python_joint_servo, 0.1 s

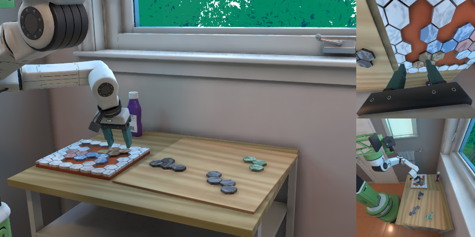R joints -72 69 108 126 -43 -76 -57, 712 20 65, 40 -2 -92, 6 100 1, 52. Torso joints 374. Base. Camera -499 -452 496, 94 22 -27, 22 -98 -2
arm.servo_j([-1.259, 1.202, 1.877, 2.196, -0.757, -1.324, -0.987])
arm.gripper.move(0.052)
torso.move(0.374)
base.move(0.000, 0.000, 0.000)

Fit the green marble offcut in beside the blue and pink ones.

arm.servo_j([-1.100, 1.118, 1.824, 2.188, -0.685, -1.468, -1.130])
